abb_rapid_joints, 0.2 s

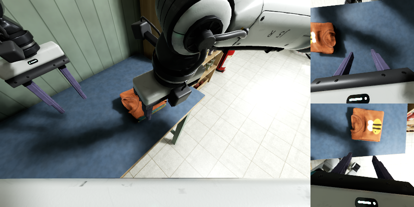R joints 96 19 -77 123 -89 97 72, 338 -15 183, 20 8 -98, 53 -85 4, 74. L joints 106 66 -95 114 -72 95 -83, 377 275 164, -9 -11 -99, -74 68 -1, 65. Torso joints 323. Base. Head 0 54. Camera 143 0 482, 58 0 -81, 0 -100 0
T_ROB_R: MoveAbsJ [96.5,19.5,-77.5,123.1,-89.1,97.1,71.5], vmax, fine, tool0;
T_ROB_R: g_MoveTo 74.4;
T_ROB_L: MoveAbsJ [105.5,65.6,-94.5,114.3,-71.9,94.8,-82.7], vmax, fine, tool0;
T_ROB_L: g_MoveTo 64.6;
Set_torso [323.0];
Set_base [0.0,0.0,0.0];
Set_head [-0.1,54.4];

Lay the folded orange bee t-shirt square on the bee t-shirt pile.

T_ROB_R: MoveAbsJ [96.9,25.0,-77.4,124.8,-87.4,98.0,69.2], vmax, fine, tool0;
T_ROB_R: g_MoveTo 77.4;
T_ROB_L: MoveAbsJ [107.0,70.1,-93.8,118.1,-72.0,96.3,-80.8], vmax, fine, tool0;
T_ROB_L: g_MoveTo 69.6;
